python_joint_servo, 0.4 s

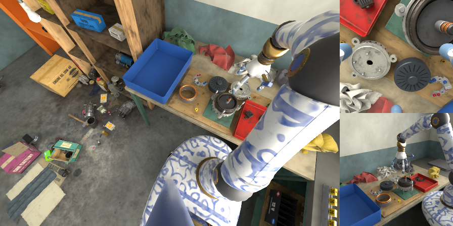R joints -18 21 -16 100 7 59 -95, 511 44 186, 1 0 -100, -8 100 0, 126, tips 0 -72 148, 61 35 148, -61 35 148. Torso joints 510. Base. Camera -8 179 710, 35 19 -92, 48 -88 0
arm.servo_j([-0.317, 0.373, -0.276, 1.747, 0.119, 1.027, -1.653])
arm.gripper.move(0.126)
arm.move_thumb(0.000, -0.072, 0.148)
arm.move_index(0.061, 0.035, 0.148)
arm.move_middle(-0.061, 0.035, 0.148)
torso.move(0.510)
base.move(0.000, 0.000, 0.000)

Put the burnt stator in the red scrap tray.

arm.servo_j([-0.452, 0.193, -0.287, 2.049, 0.072, 0.912, -1.277])
arm.gripper.move(0.131)
arm.move_thumb(0.000, -0.074, 0.146)
arm.move_index(0.064, 0.036, 0.147)
arm.move_middle(-0.064, 0.037, 0.147)
